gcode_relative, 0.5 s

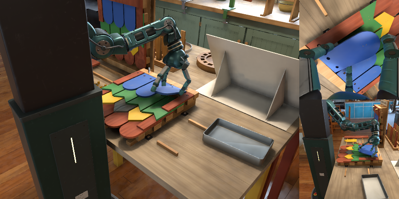R -106 -448 95, -5 32 -95, 80 58 16, 113, tips 0 -52 151, 81 47 149, -42 24 153. Base. Camera -799 214 633, 66 -54 -53, -63 -78 1

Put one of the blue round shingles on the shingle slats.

G91 G1 X-1.7 Y8.5 Z25.6 A-7.2 B-1.0 C0.0 S98.0
